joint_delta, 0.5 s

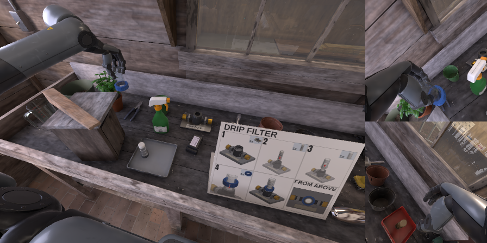R joints 58 65 -28 46 86 -72 -35, 681 -549 259, 1 -1 -100, 93 36 1, 52, tips 17 13 124, 27 81 125, 6 81 125, -16 81 121. L joints 28 92 -16 105 84 -64 21, 591 433 325, 1 0 -100, -100 7 -1, 31, tips 17 -22 124, 26 -69 125, 6 -70 125, -14 -63 121. Torso joints 735. Base. Head 16 47. Camera 127 22 629, 66 19 -73, 28 -96 0

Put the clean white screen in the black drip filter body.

R434587522759556469621499t500500500i500500500m500500500r500500500 L502499499499500499500485t500490498i500504499m500505499r500500500 B500500500
